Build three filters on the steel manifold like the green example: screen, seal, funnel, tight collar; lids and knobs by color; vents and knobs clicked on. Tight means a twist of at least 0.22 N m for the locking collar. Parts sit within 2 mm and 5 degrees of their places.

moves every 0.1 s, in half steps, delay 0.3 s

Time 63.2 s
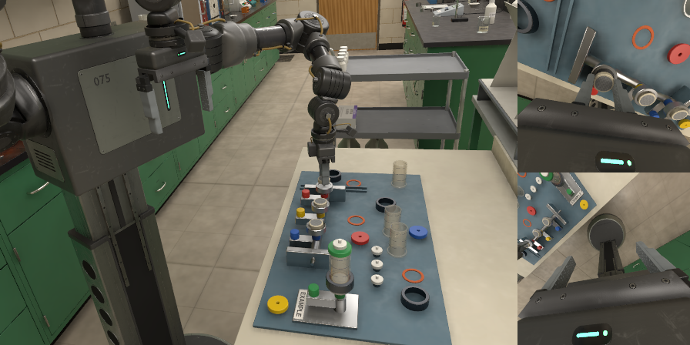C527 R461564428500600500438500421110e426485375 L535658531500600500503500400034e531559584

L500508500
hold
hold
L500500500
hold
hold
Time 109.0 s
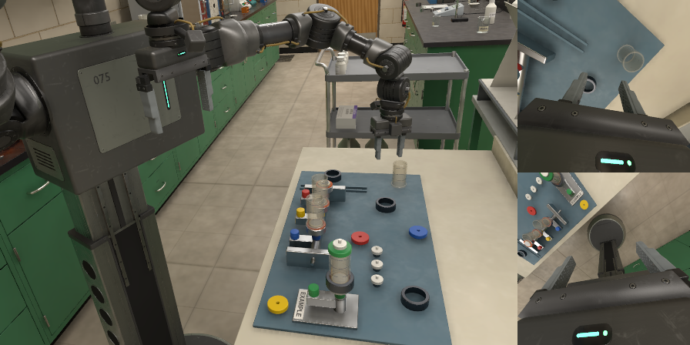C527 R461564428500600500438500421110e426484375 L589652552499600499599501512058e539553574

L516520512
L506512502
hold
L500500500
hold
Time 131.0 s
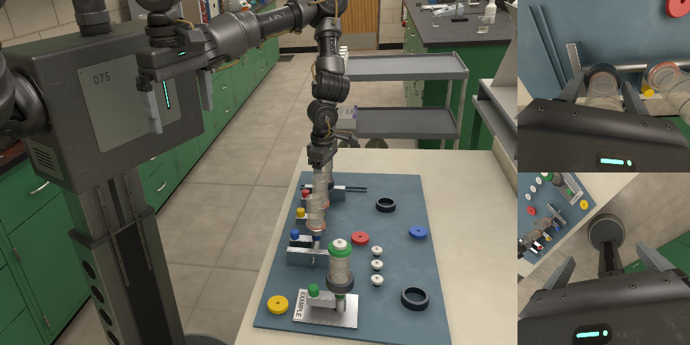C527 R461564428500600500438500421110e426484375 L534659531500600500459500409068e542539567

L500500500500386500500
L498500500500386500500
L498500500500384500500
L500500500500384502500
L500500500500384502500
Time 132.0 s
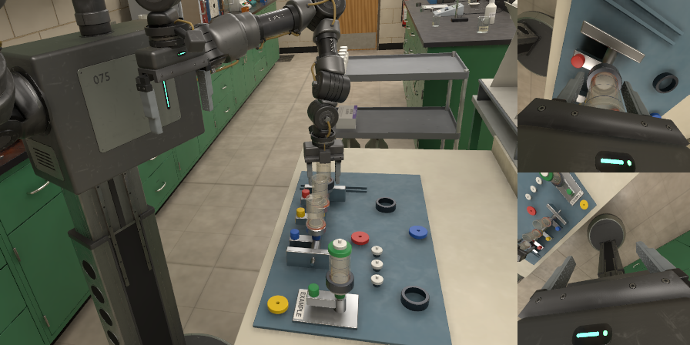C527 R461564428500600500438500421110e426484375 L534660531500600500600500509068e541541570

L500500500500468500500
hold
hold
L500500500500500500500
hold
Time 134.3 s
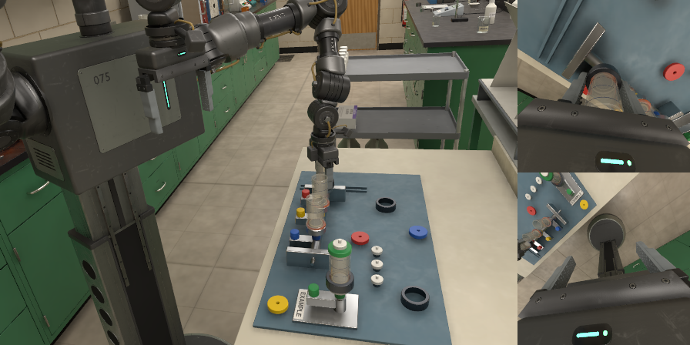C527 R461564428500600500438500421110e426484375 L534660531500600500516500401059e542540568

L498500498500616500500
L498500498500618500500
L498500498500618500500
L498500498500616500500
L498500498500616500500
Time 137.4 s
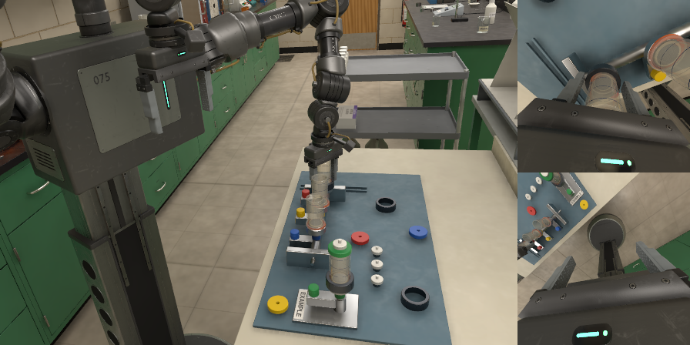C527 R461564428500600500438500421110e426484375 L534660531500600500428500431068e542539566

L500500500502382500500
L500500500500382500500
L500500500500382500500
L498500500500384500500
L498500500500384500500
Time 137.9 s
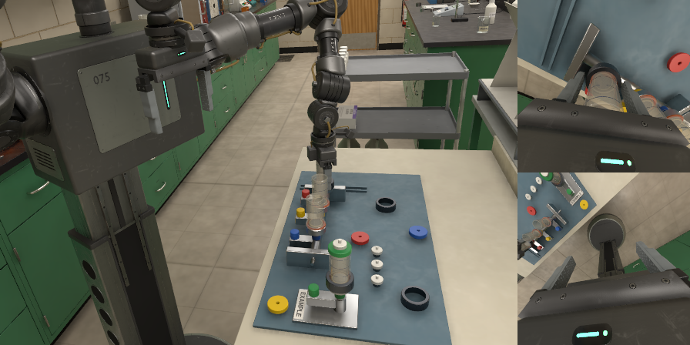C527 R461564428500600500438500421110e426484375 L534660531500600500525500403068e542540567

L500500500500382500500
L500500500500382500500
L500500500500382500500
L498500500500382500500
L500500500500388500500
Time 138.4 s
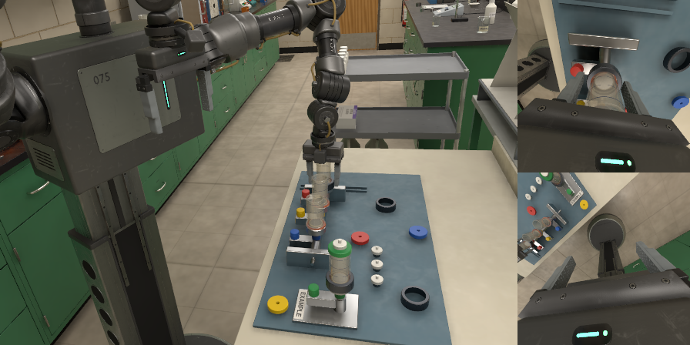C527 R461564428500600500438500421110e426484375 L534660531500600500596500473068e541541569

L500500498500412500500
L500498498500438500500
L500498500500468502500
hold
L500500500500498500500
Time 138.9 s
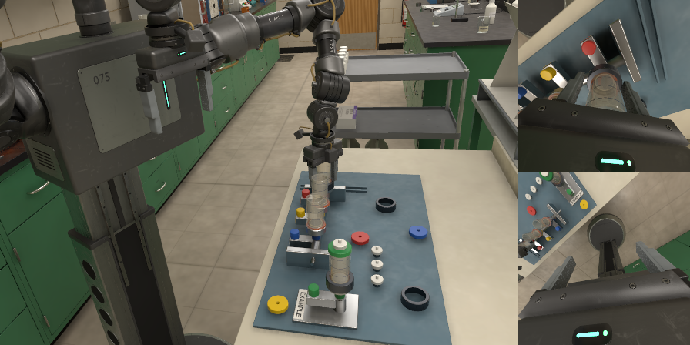C527 R461564428500600500438500421110e426484375 L534660531500600500580500561068e540542570

hold
hold
L500500500500502500484
L500500500500508500500
L500500500500526500500
L498500498500546500500
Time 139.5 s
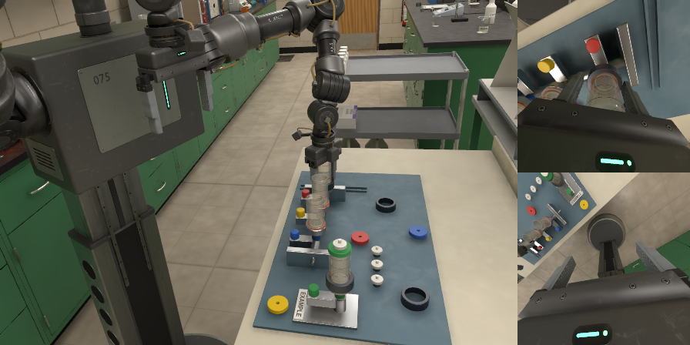C527 R461564428500600500438500421110e426484375 L534660531500600500573500568068e540542571

L498500498500578500500
L498500498500602500500
L498500498500616500500
L498500498500616500500
L498500498500618500500
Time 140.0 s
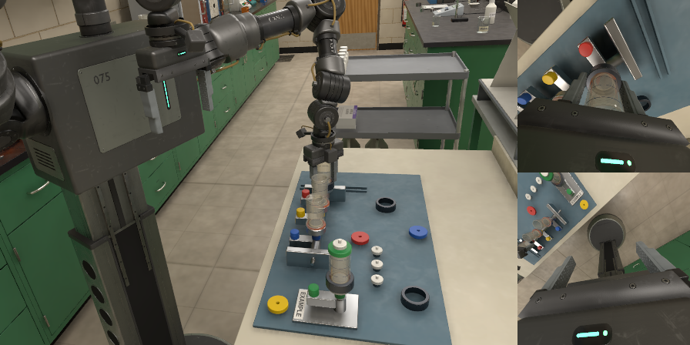C527 R461564428500600500438500421110e426484375 L534660531500600500591500541058e541542570

L498500498500620500500e502500496
L498500498500620500500
L498500498500618500500
L498500498500618500500
L498500498500618500500
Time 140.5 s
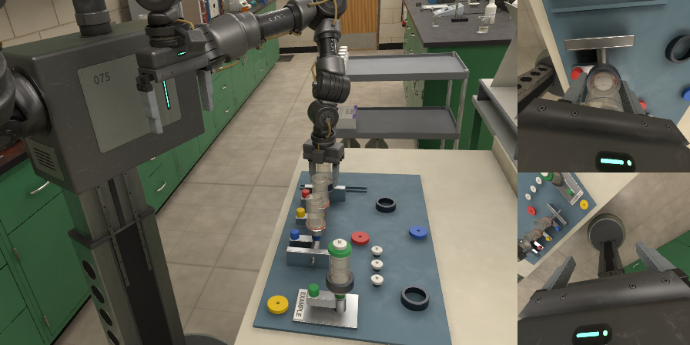C527 R461564428500600500438500421110e426484375 L534660531500600500581500441058e541541568

L498500498500618500500
L498500498500620500500
L498500498500618500500
L498500498500620500500
L498500498500618500500
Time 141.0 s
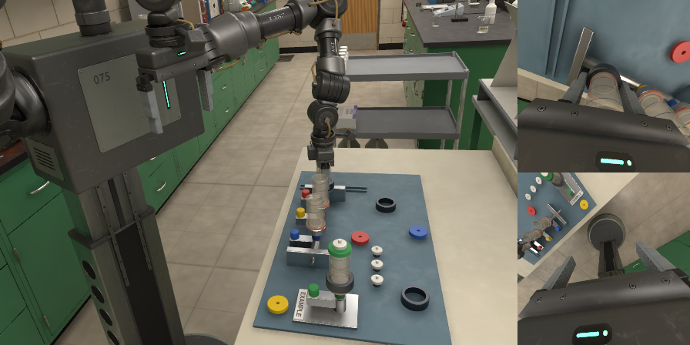C527 R461564428500600500438500421110e426484375 L534660531500600500489500401058e542540567

L498500498500618500500
L498500498500618500500
L498500498500618500500
L498500498500618500500
L498500498500620500500
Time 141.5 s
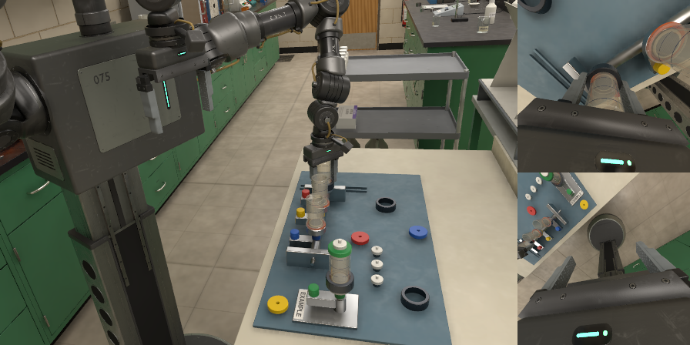C527 R461564428500600500438500421110e426484375 L534660531500600500408500461058e543538565

L498500498500618500500
L498500498500612500500
L498498498500588500500
L498498498500564500500
L498498498500534500500
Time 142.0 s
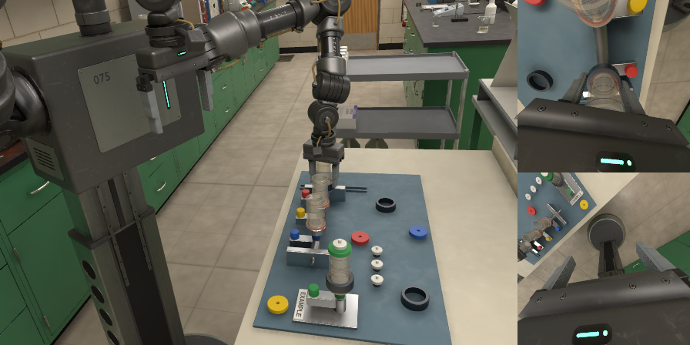C527 R461564428500600500438500421110e426484375 L534660531500600500421500561058e544537563

L498498498500512500500
hold
hold
L498498498500498500510
L498498498500492500500
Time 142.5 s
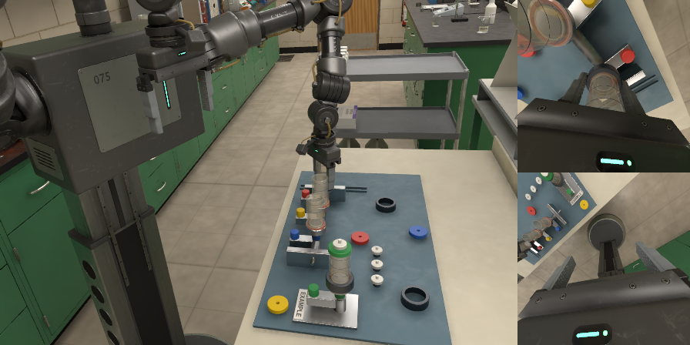C527 R462564428500600500438500421110e426484375 L534660531500600500458500591058e544536562

L498498498500474500500
L500500500500452500500
L500500500500420500500
L500500500500394500500
L500500500500382500500
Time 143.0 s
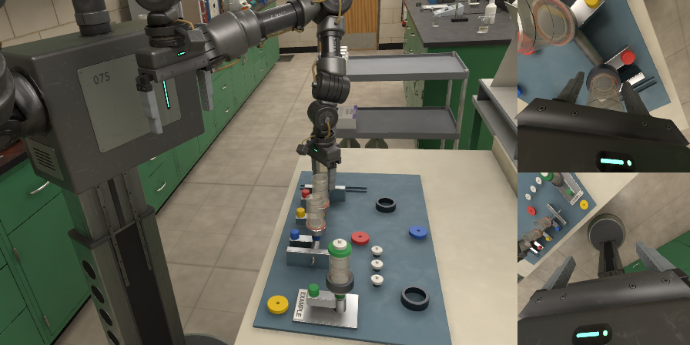C527 R461564428500600500438500421110e426484375 L534660531500600500452500587068e544536562

L498500500500378500500
L498500500500378500500
L500500500500378500500
L500500502500378500500
L500500500500380500500
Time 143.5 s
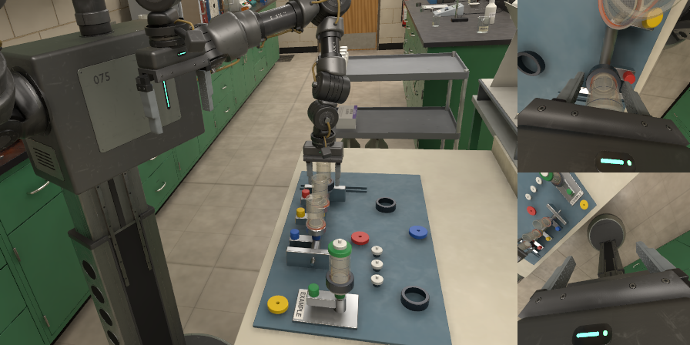C527 R461564428500600500438500421110e426484375 L534660531500600500401500516068e543538564

L500500500500380500500
L500500500500378500500
L498500500502380500500
L500500500502380500500
L500500498500380500500
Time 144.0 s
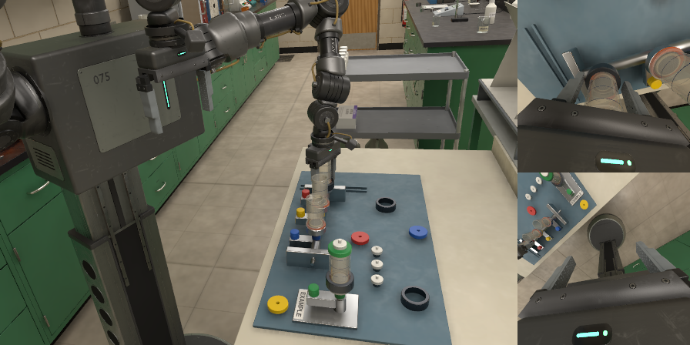C527 R461564428500600500438500421110e426484375 L534660531500600500440500420068e542539566

L500500500500378500500
L498500500500378500500
L500498500500380500500
L500498500500378500500
L500500500500378500500
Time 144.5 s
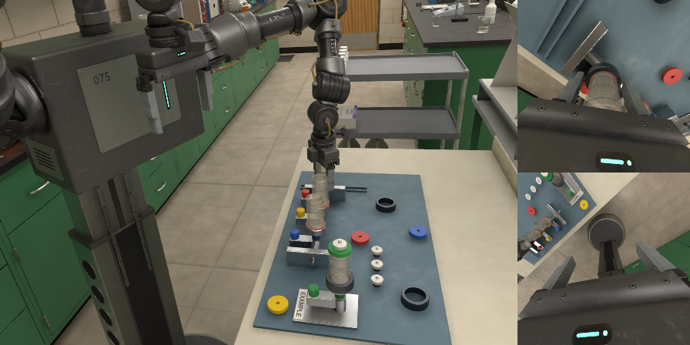C527 R461564428500600500438500421110e426484375 L534660531500600500543500410068e542541568

L500500500500378500500
L500500500500378500500
L500500498500382500500
L500500500500386500500
L500500500500408500500
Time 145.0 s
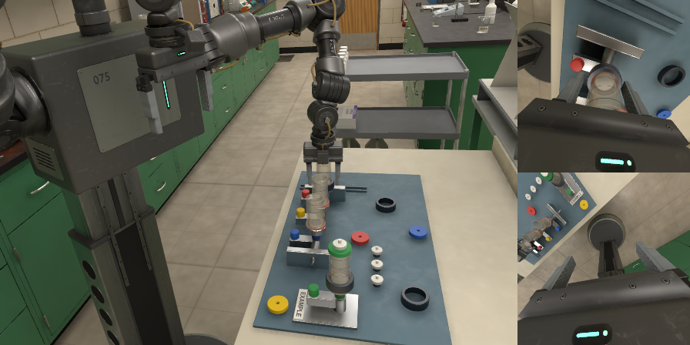C527 R461564428500600500438500421110e426484375 L534660531500600500600500497068e541542570

L498500500500436500500
L498500500500466500500
hold
hold
hold
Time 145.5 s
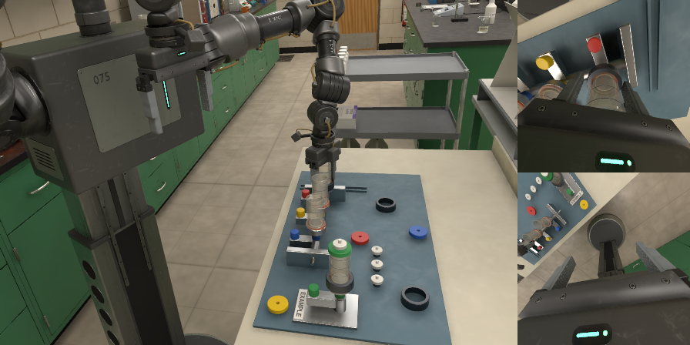C527 R461564428500600500438500421110e426484375 L534660531500600500566500575068e540543571

L500498500500502502484
L500498500500508500500
L500500500500526500500
L500500500500548500500
L498500498500580500500
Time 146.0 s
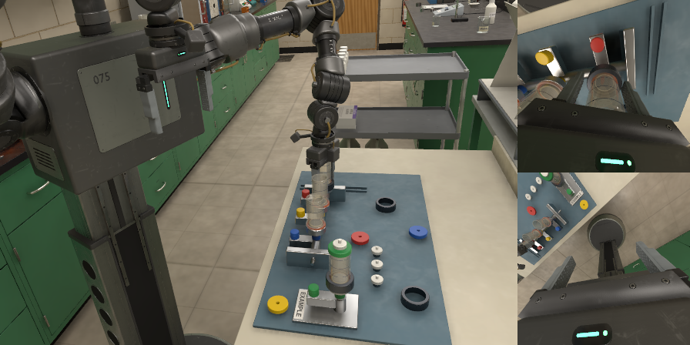C527 R461564428500600500438500421110e426484375 L534660531500600500563500578068e540543571

L498500498500606500500
L498500498500618500500e502500496
L498500498500620500500
L498500498500622500500
L498500498500624500500
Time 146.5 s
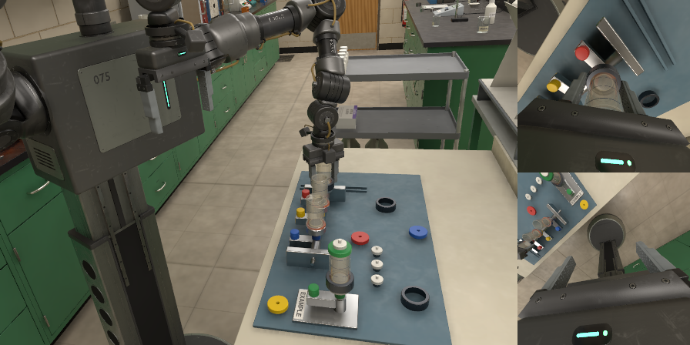C527 R461564428500600500438500421110e426484375 L534660531500600500597500524059e541542570

L498500498500622500500
L498500498500622500500
L496500498500622500500
L496500498500622500500
L496500498500622502500
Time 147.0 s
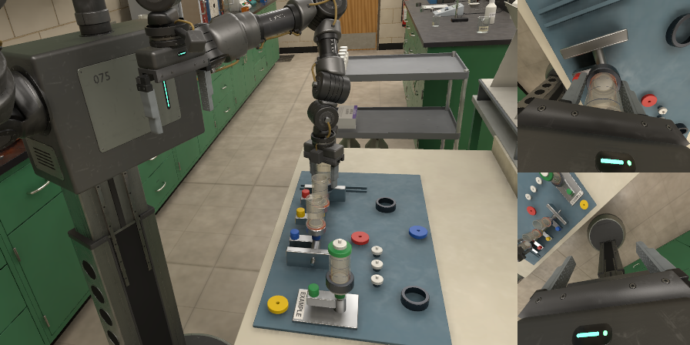C527 R461564428500600500438500421110e426484375 L535660531500600500567500426059e541541568

L496500498500624502500
L496500498500622500500
L496500498500620500500
L496500498500622500500
L496500498502624500500
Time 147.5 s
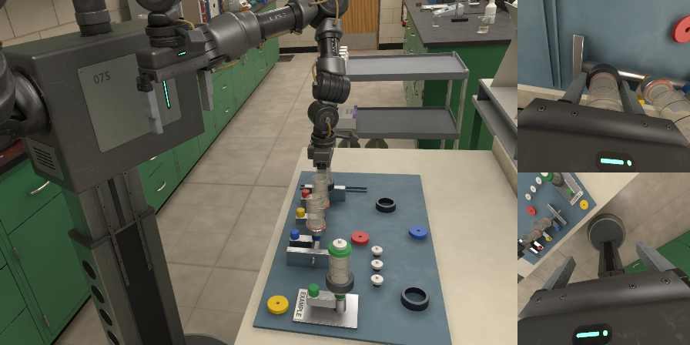C527 R461564428500600500438500421110e426484375 L535660531500600500465500407059e542539567

L498500500502622500500
L498500500500622500500
L498500498498624502504
L500500500500482500504
L500500500
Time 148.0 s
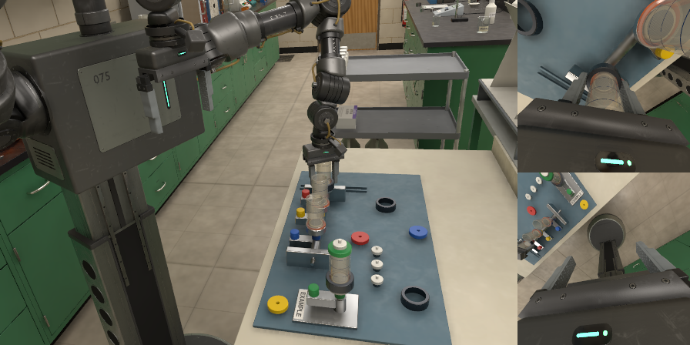C527 R461564428500600500438500421110e426484375 L534660531501600501401501487058e543538564

hold
hold
hold
L500498500502516500504
L500498500500534500500
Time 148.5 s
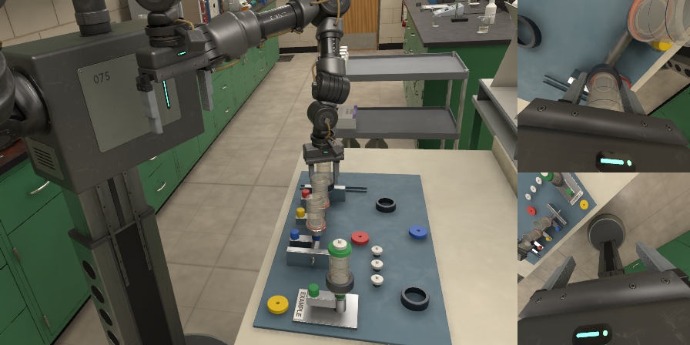C527 R461564428500600500438500421110e426484375 L534660531501600500401501490058e543538564

L500500500500542500500
L500500500500538498504
L500500500500524498500
hold
hold
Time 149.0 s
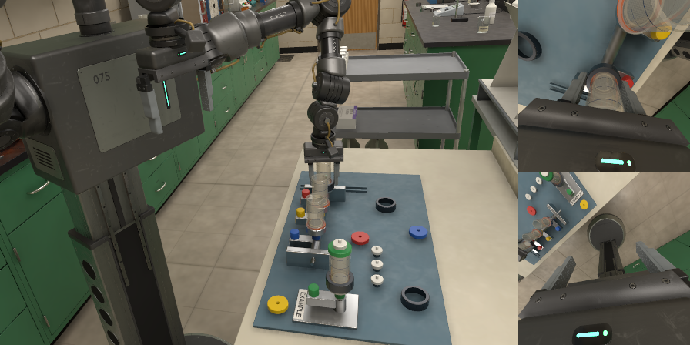C527 R461564428500600500438500421110e426484375 L534660531500600500400500510059e543538564

L500500498500502500500
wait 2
L500500498500508500500
L500498498500514500500
L500498500500516500500
L500498500500514500500
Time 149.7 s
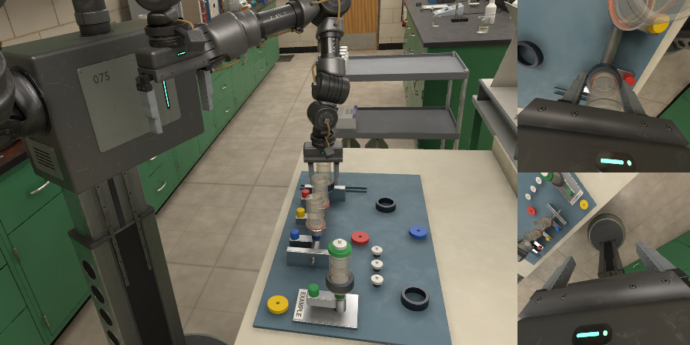C527 R461564428500600500438500421110e426484375 L534660531501600500401501516058e544538563

hold
L500500500
L500500500500502500504
hold
hold
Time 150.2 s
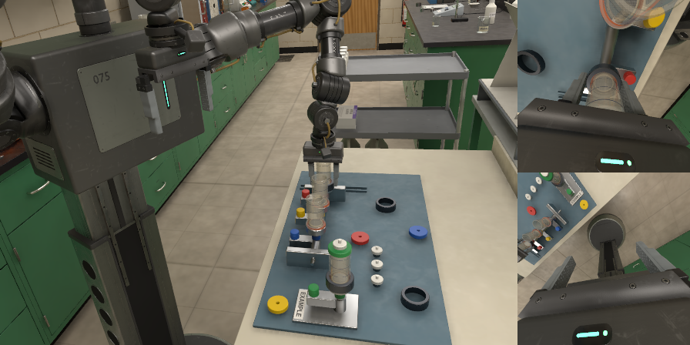C527 R461564428500600500438500421110e426484375 L534660531501600500403501526058e544538563

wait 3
L500500500500508500500
L500500500500516500500
L500500500500518500500
L500500500500516500500
L500500500500512498500
hold
hold
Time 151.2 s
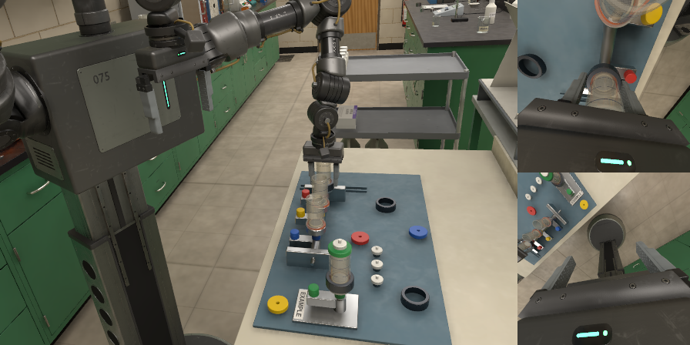C527 R461564428500600500438500421110e426484375 L534660531500600500405500532059e544538563

L500500500500504500514
hold
hold
L500496500
L498486500
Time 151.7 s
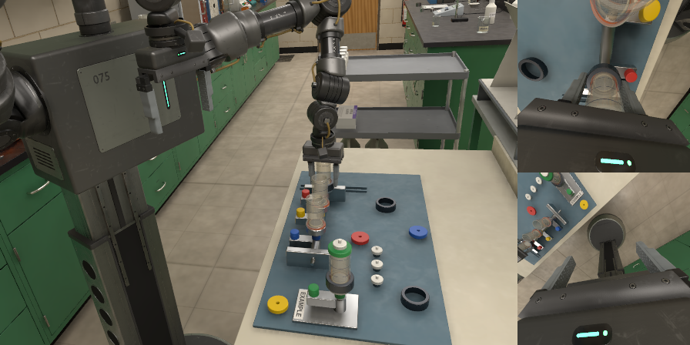C527 R461564428500600500438500421110e426484375 L534660531501600500407501536058e544538563

L498470500
L500444498
L502418498500498500500
L504404498500494500500
L512406500500486500500e464416509
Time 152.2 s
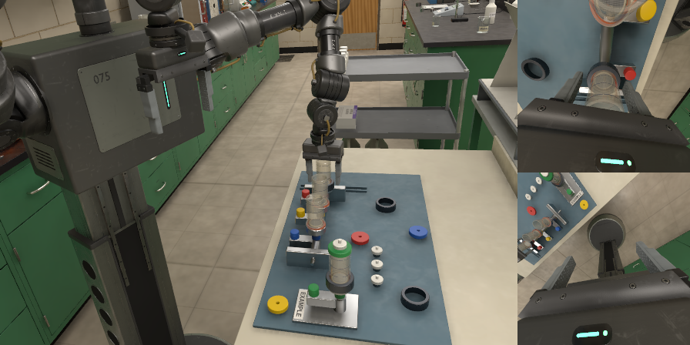C527 R462564428500600500438500421110e426484375 L534658531501600500407501537073e543535564

L530426499502464500500e474430497
L550450497502442500500e486452488
L562476495500430502500
L568496495500426502500
L562522495500430500500
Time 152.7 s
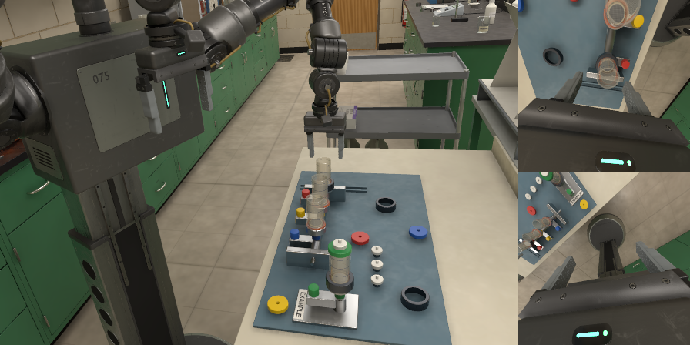C527 R461564428500600500438500421110e426484375 L537636531501600500403501525073e535517568

L556544497500438498500
L542568497500452500500
L528580497500468500500
L514576498500482498500
L506564500500492498500
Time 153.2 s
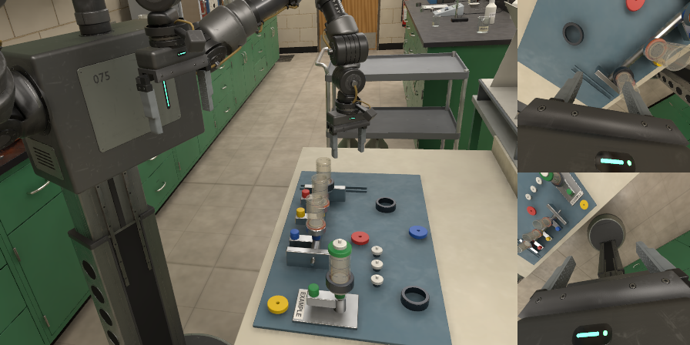C527 R461564428500600500438500421110e426484375 L553638530500600501407501465073e538519564

L502544500
L500526500
L498510500
hold
L500500500
